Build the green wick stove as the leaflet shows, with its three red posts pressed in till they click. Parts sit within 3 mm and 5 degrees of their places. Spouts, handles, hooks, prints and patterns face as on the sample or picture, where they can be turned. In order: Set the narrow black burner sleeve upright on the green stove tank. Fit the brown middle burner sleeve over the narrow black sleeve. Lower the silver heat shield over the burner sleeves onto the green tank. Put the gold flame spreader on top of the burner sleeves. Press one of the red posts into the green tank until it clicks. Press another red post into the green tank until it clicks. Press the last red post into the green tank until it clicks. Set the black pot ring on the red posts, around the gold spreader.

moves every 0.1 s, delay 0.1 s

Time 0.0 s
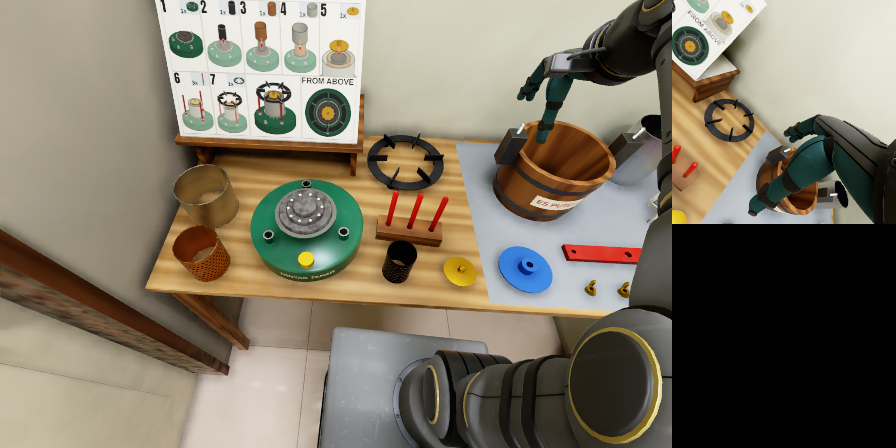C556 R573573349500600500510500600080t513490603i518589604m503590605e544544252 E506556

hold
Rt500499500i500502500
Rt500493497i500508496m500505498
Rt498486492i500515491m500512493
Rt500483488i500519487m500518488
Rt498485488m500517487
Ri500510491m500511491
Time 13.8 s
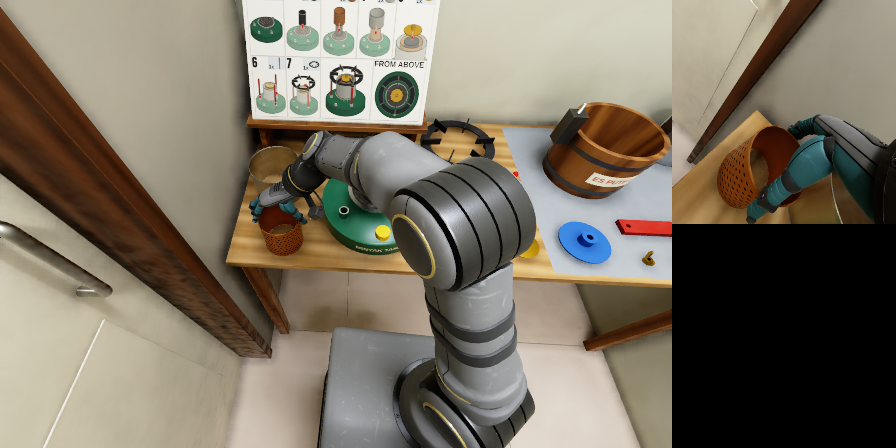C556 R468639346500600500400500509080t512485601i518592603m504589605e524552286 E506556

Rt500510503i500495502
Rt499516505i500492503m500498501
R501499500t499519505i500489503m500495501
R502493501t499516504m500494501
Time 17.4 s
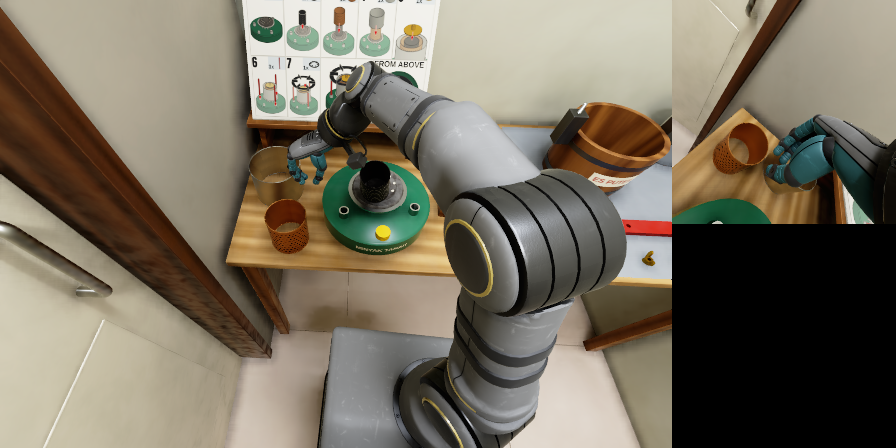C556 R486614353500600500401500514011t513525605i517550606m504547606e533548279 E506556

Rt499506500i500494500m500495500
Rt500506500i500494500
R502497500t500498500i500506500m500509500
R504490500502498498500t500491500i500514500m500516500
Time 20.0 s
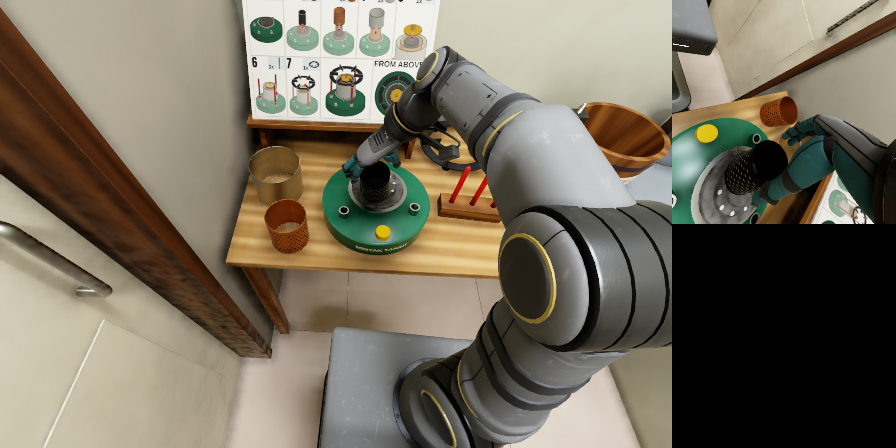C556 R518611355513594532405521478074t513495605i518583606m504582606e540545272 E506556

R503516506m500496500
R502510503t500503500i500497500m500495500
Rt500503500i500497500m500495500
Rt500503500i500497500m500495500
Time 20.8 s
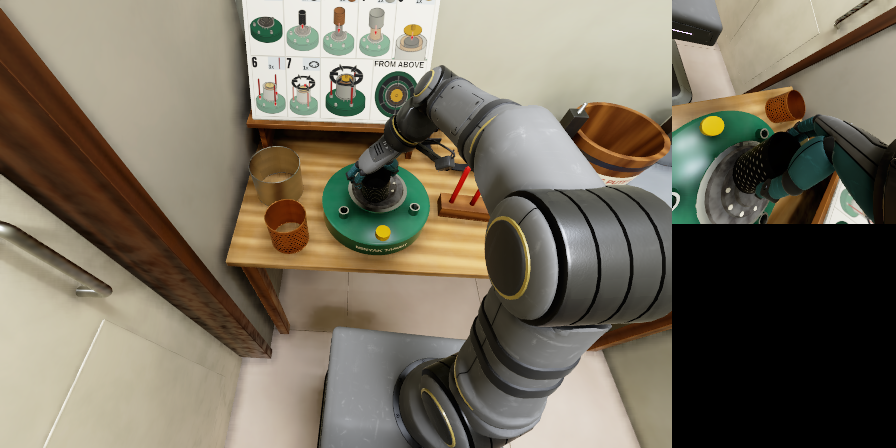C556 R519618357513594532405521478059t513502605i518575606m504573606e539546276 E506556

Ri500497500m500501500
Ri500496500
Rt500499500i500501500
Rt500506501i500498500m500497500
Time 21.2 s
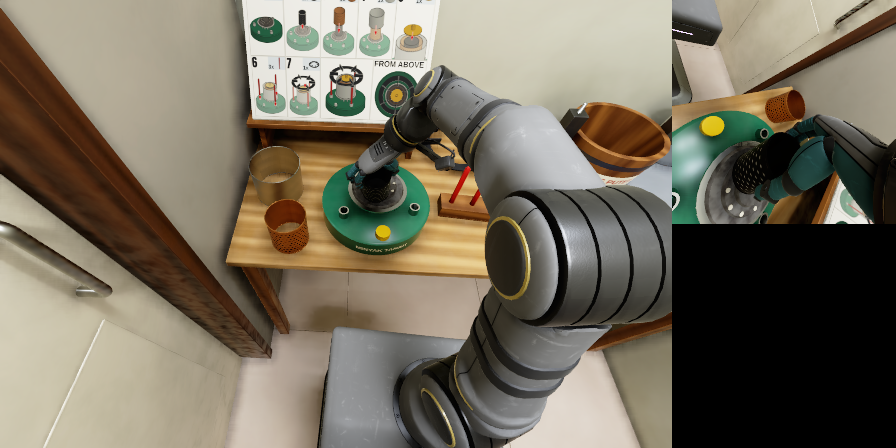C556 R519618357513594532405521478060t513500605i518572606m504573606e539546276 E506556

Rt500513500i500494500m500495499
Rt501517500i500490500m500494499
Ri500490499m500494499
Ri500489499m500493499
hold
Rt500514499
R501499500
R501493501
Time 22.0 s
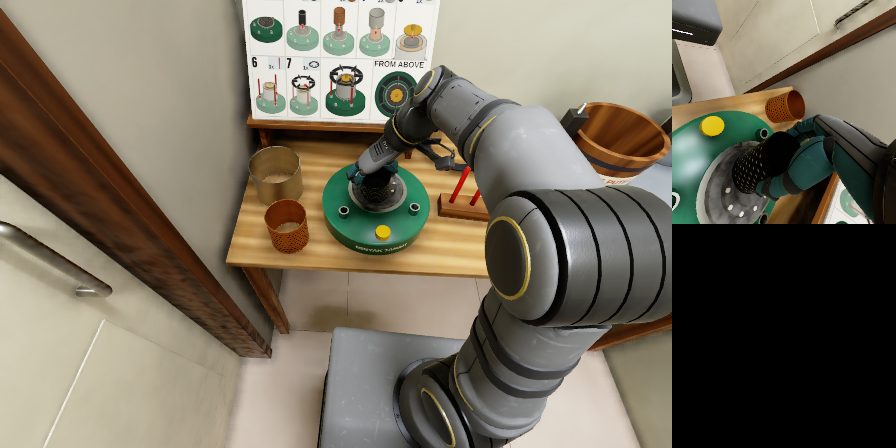C556 R519618357513594532405521478054t513504605i518572605m504571605e539546276 E506556

R501486501
R501475501498500500500
R501468502496501501500
R504471508492504503500
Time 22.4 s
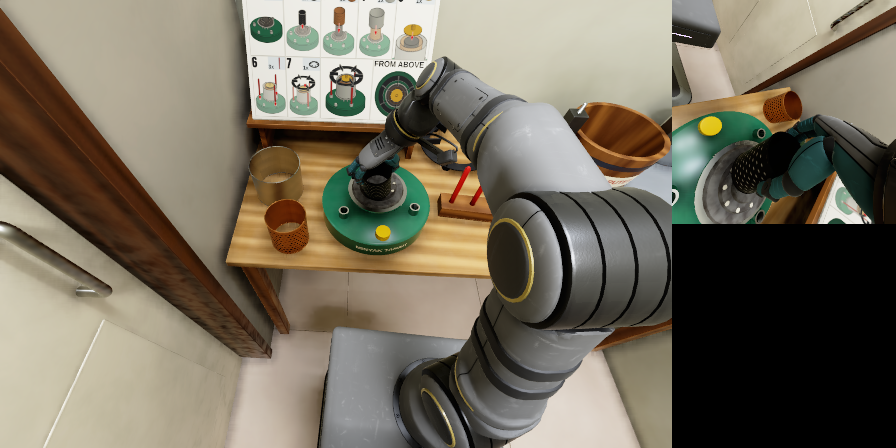C556 R519613357513594532405521478054t513504605i518571605m504571605e539546275 E506556

R507479515489507505500
R510491523486509507500
R511499526485509508500
R510507523486508508500
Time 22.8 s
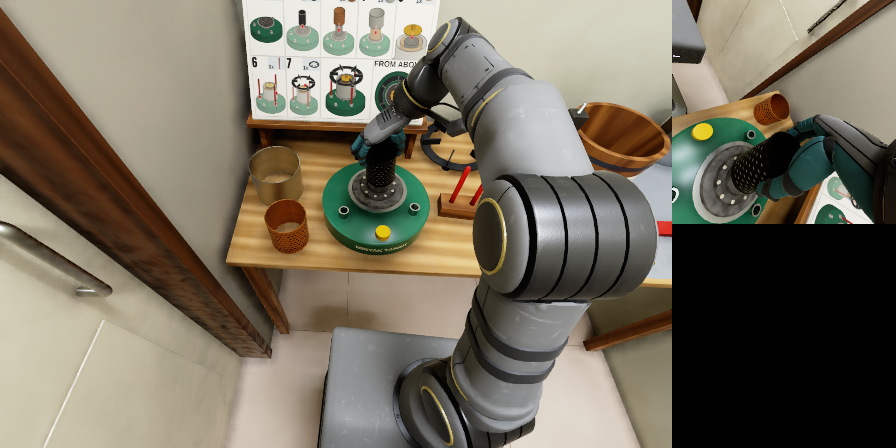C556 R521605361510598519403514482054t513504605i518571605m504571605e538548282 E506556

R508512517488506508500
R505513509491505506500
R503511505494503504500
R502506501497502502500
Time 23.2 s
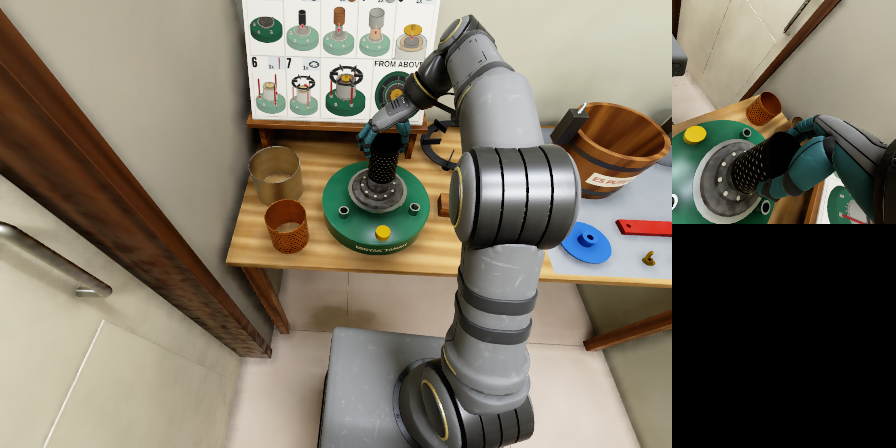C556 R523609367502600503401502489054t512504605i518571605m504571605e538554295 E506556

R501503501t502515500i499490499
hold
R500500500
hold
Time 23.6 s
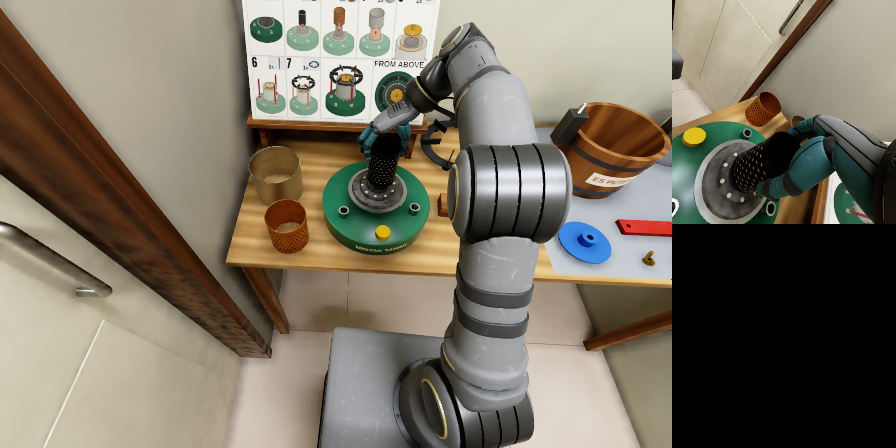C556 R523611368500600500400500491055t513504605i518571605m503571605e538555296 E506556

hold
hold
R500503500502500501500
R500508500503500501500e496498497
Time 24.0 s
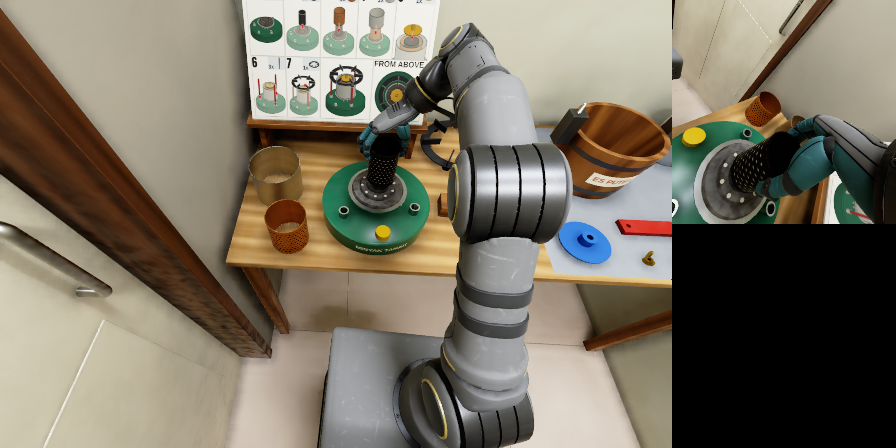C556 R523611368500600500400500491055t513504605i518571605m503571605e538555296 E506556

R500511500503500501500
R500512500
R501512500
R501511500
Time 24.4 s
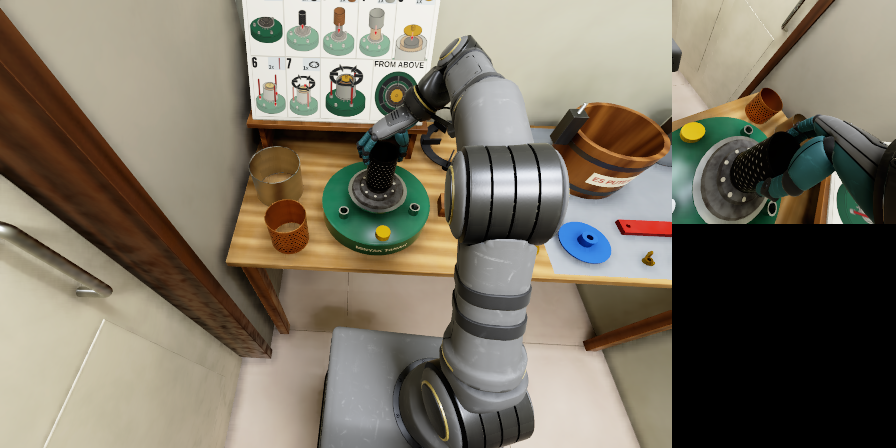C556 R523615368499600503400500491055t513504605i518571605m503571605e537555296 E506556

R501508500t500515500
hold
hold
hold
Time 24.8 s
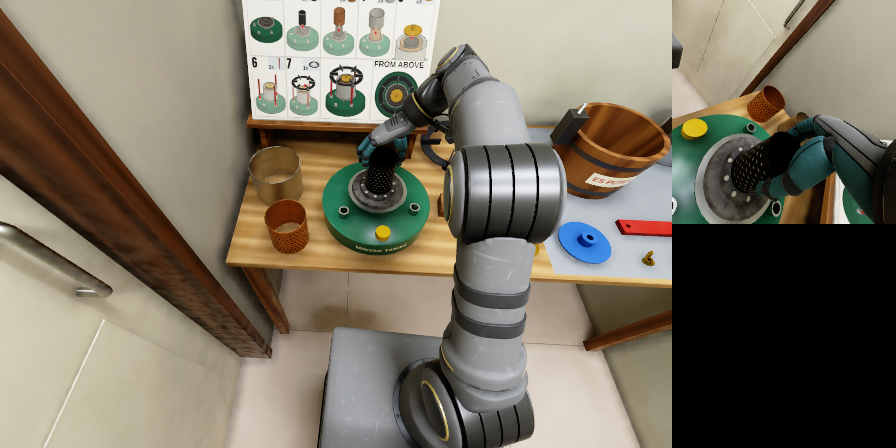C556 R523617368499600503400500491055t513504605i518571605m503571605e537555296 E506556

Rt500508500i500495500m500497500
Rt501500500i500500501m500499500
Rt500499500i500501500m500501500
Rt500498500i500501500m500502500
Rt500498500i500502499m500502499
Rt500497500i500503500m500503500
Rt500493500i500509500m500510500
Rt500495500
Rt500498500
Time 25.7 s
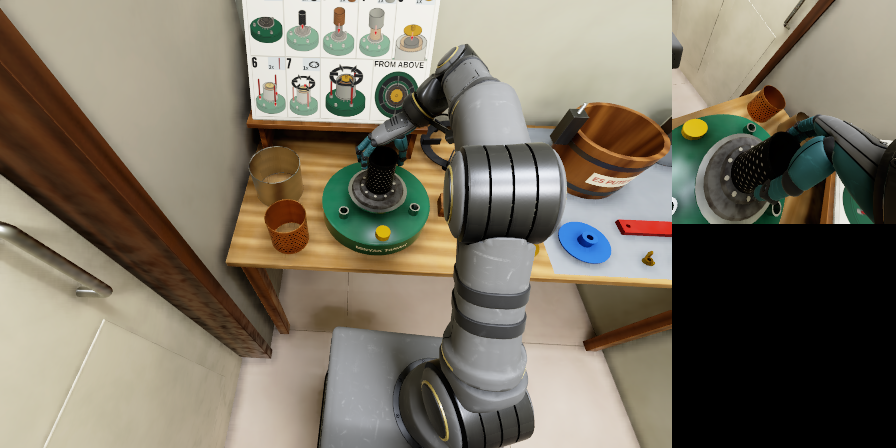C556 R523617368499600503400500491065t513498605i518577605m503576605e537555296 E506556

hold
hold
R500499500
R500495500
R500487500
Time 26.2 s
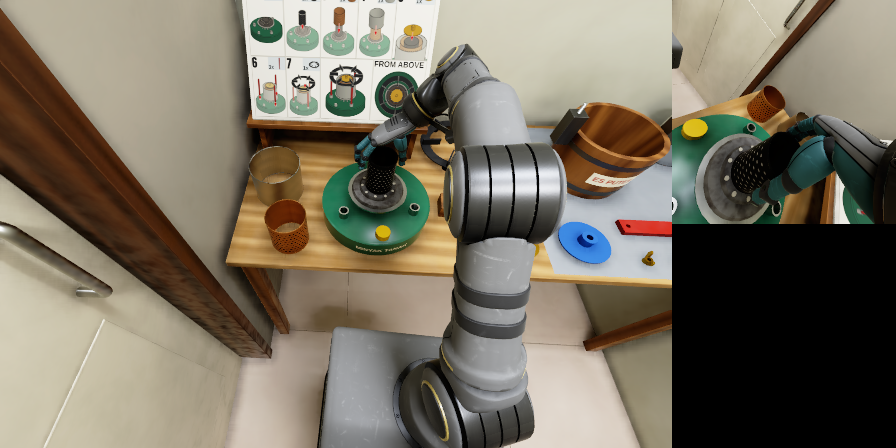C556 R523617368499600503400500491073t513496605i518582605m503583605e537555296 E506556

R501478500
R501468500
R496464498t500494499i500506499m500506500
R487464495t500488496i500511497m500512498
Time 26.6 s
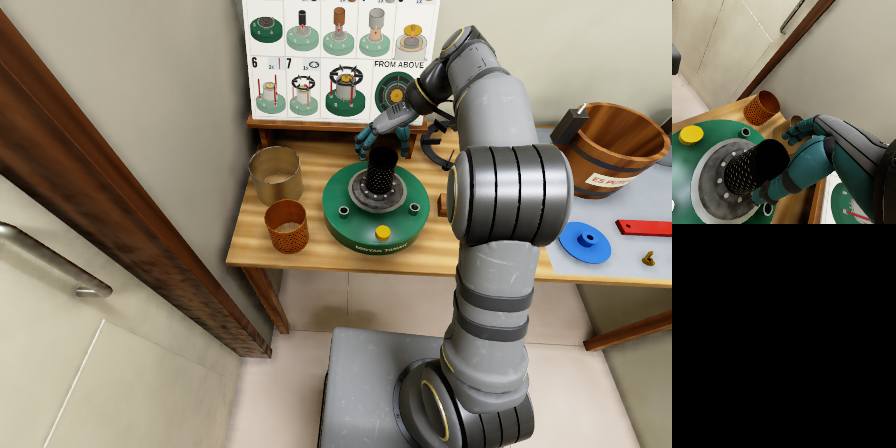C556 R523609368499600503400500491074t513496605i518583605m503583605e537555295 E506556

R472472489t500485494i500515494m500515495
R456483483499500500500
R445496478i500506496
R440506477
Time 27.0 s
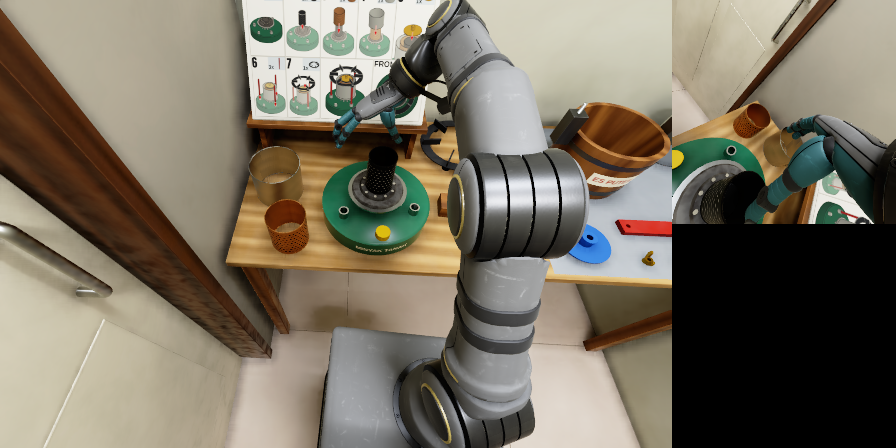C556 R512600363500600503400500491080t513482600i518597600m503598601e536552290 E506556

R442516477499500500500t500499499
R445527479
R450537480
R455545483499500501500
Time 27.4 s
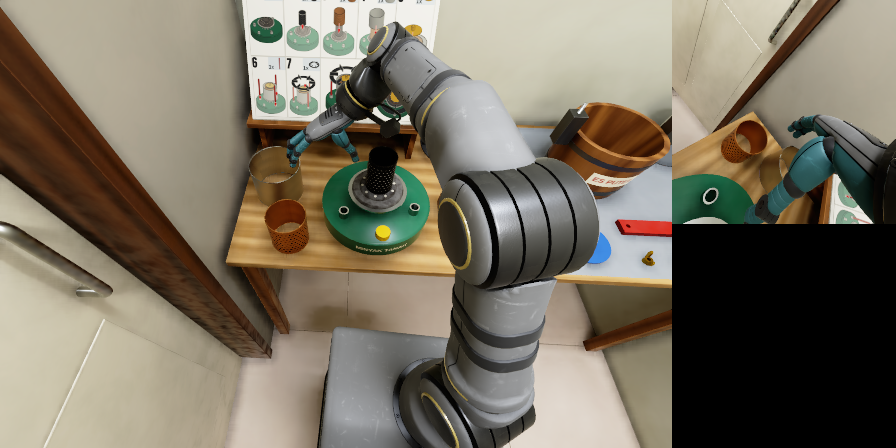C556 R491607355500600502400500491080t513481599i518598599m503599600e533549284 E506556

R460547484
R464547486499500500500e483507506
R470540488
R478530491
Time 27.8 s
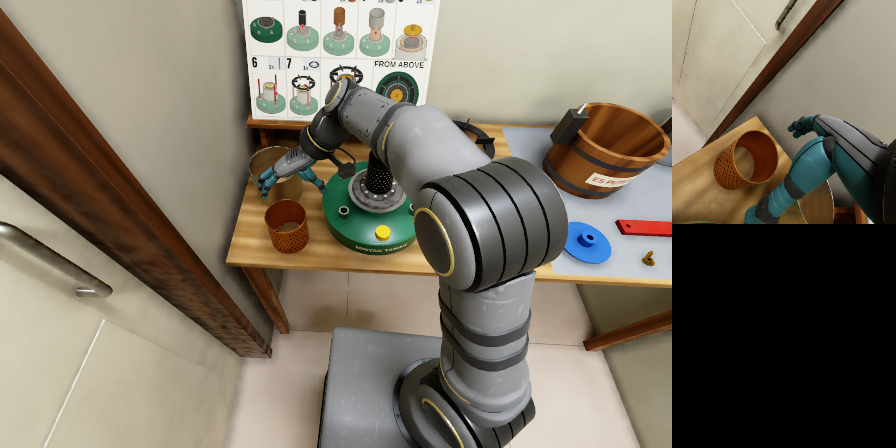C556 R477623350500600500400500491080t513480598i518598599m503599600e528550285 E506556

R487518495
R494509497
hold
hold
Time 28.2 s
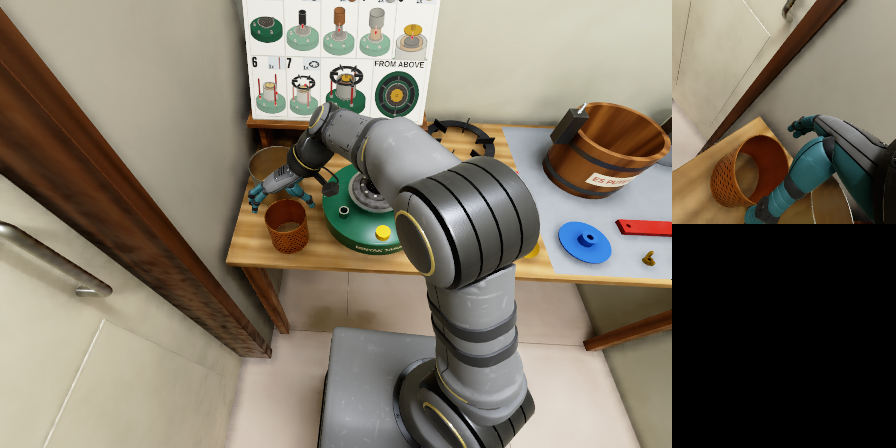C556 R472630347500600500400500491080t513480598i518598599m503599600e525552286 E506556

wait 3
R501505501499500500500
R501510501
R501517501
R501519500t500503502i500498502m500496502
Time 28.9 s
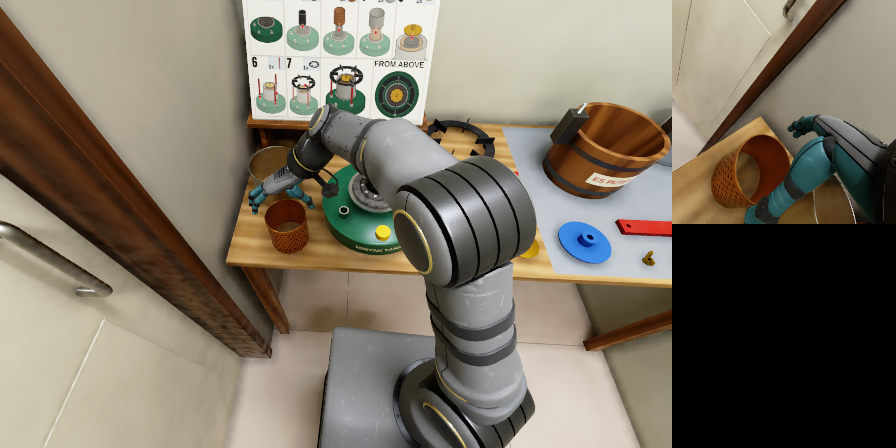C556 R472632348500600500400500491080t513480598i518598599m503599600e524553287 E506556

R501518500t500505503i500496503m500494503
R501514500i500495503
R501509500i500492504m500495503
Rt500503501i500493503m500495502
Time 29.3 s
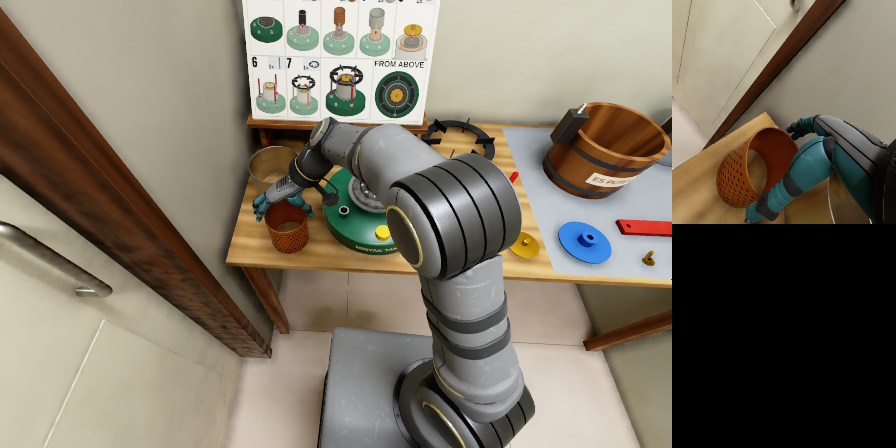C556 R472638348500600500400500491080t513484601i518595601m503594603e523554289 E506556

Rt500505503i500494503m500495502
Ri499500500m500495501
Rt500500499i500501500
Rm500495500
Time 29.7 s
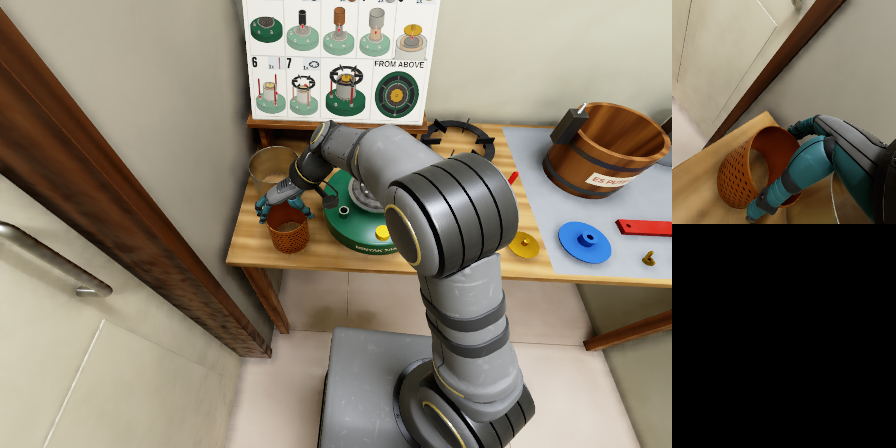C556 R472639348500600500400500491080t513485601i518592603m503589605e523554290 E506556

Rt500510504i500494502m500499500
Rt500515506i500493503
hold
R501499500t500511504m500497501
R502493501i500492503m500496501
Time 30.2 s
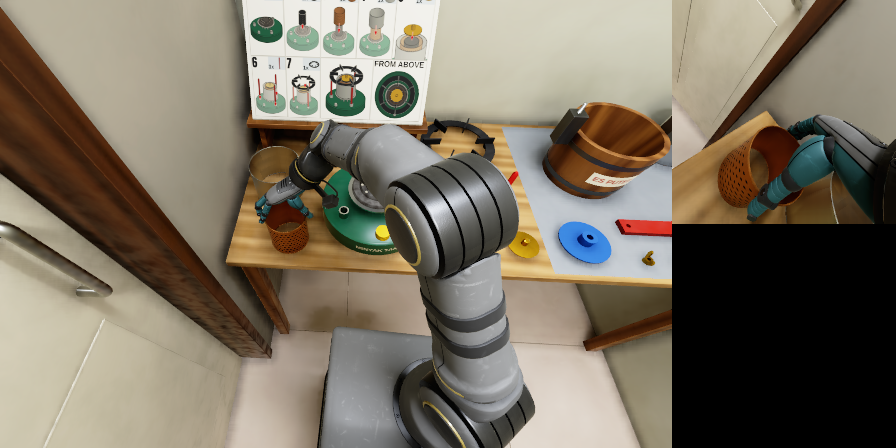C556 R472639348500600500400500491080t512487602i518592603m503589605e523554289 E506556

R504483502500501501500
R511467504500503501500
R518454507500505500500t500510503m500495500
R524445509500506500500t500508502i500496501
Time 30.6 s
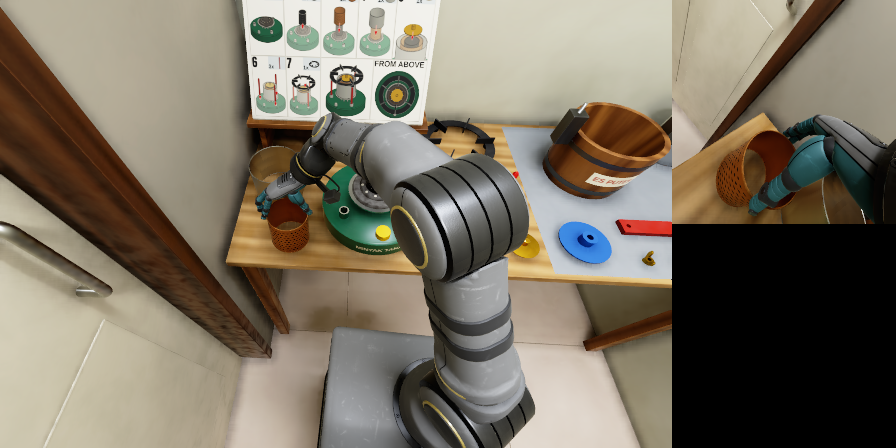C556 R473633348499600500400499493080t513493604i518586605m503586606e525553288 E506556

R527441510500507500500t500507501i500495501m500497500
R524449509500506500500t500501499i500499499m500497499
R515468505i500499499m500496500
R506488502t500498499i500499499m500496500
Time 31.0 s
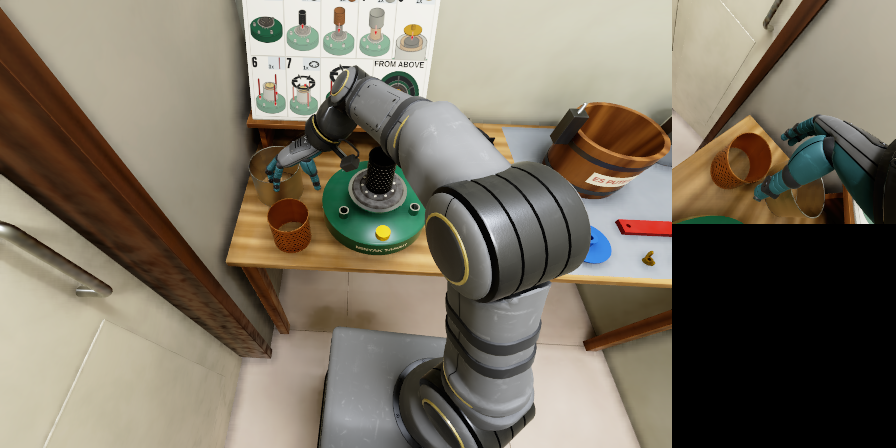C556 R481614351499600500400499501067t513501606i518580607m503582606e531549282 E506556

Rt500501499i500497499m500495500
Rt500503500i500496500m500495500
R501499500i500496500m500495500
Rt500504500i500494500m500495500
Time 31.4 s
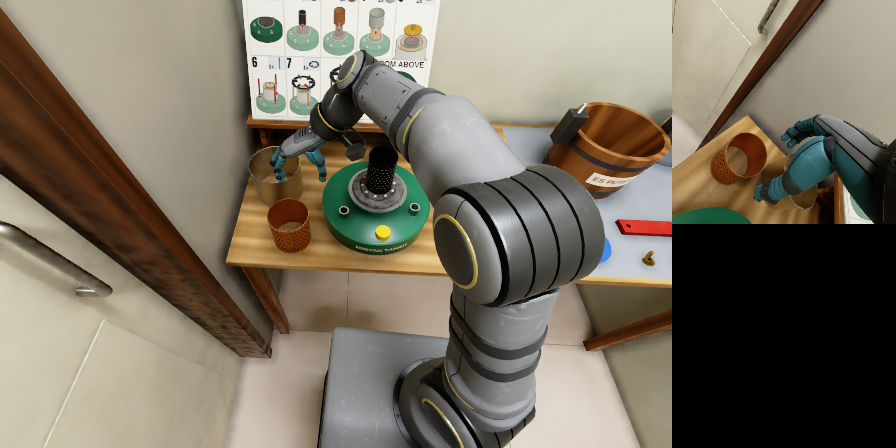C556 R483611352500600500400500502064t513501605i518578605m503577605e531548281 E506556

Rm500495500
Rt500503500i500495500m500495500
Rt500504500i500495500m500495500
Ri500495500m500495500
